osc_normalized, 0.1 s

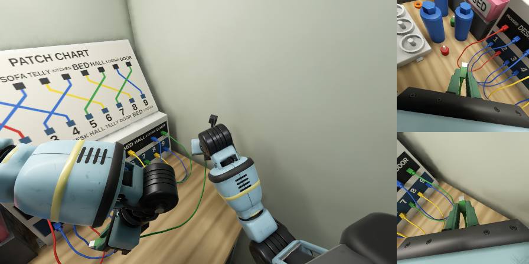R 592 -238 185, 66 -15 -74, -24 -97 -1, 15. L 385 98 188, 14 65 -74, 97 -23 -1, 15. Base. Head -22 34. Camera 140 -33 603, 77 -31 -56, -37 -93 0

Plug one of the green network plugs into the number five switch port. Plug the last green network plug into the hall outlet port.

[0.028, 0.025, 0.001, 0.000, 0.000, 0.055, 1.00, 0.064, -0.014, 0.002, 0.000, -0.001, -0.055, 1.00, 0.000, 0.000, 0.000, 0.000, 0.000]
